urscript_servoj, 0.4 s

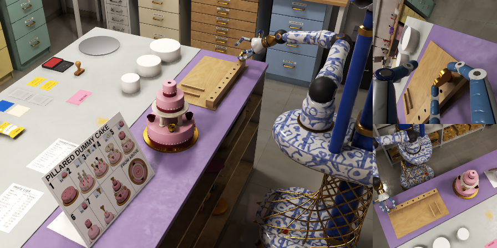R joints 95 77 76 90 127 -21 -26, 587 -404 101, 84 2 -54, -54 -1 -84, 65, tips 0 -47 147, 33 18 147, -32 19 147. Torso joints 498. Base. Camera -163 1659 1245, 37 -71 -60, -88 -47 0
servoj([1.6540, 1.3374, 1.3228, 1.5753, 2.2113, -0.3643, -0.4609])
rq_move(139)
set_thumb([0.000, -0.047, 0.147])
set_index([0.033, 0.018, 0.147])
set_middle([-0.032, 0.019, 0.147])
set_torso([0.498])
set_base([0.000, 0.000, 0.0000])

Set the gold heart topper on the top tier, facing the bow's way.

rq_move(170)
set_index([0.023, 0.015, 0.146])
set_middle([-0.023, 0.015, 0.146])
